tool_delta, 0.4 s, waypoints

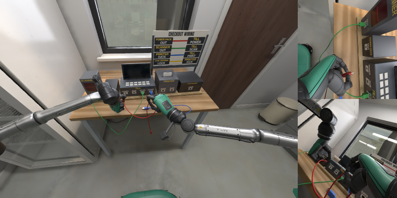R 8 369 372, -50 58 64, -38 -81 44, 0, tips 18 38 107, 20 51 108, 7 45 63, -10 43 56, -22 42 51. L -142 406 429, 43 48 76, 61 -78 15, 1, tips 18 -34 107, 18 -56 109, 7 -44 66, -10 -42 59, -22 -41 53. Base. Head -6 34. Camera 1283, 1 68 73, 100 -1 0

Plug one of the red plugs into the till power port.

R496456533512515490501t501511494i501491494m500500499r500500500l501500500 L522489546499496519499t501493497i502508496m500500497r500499497l500499498 B500500500 E500500
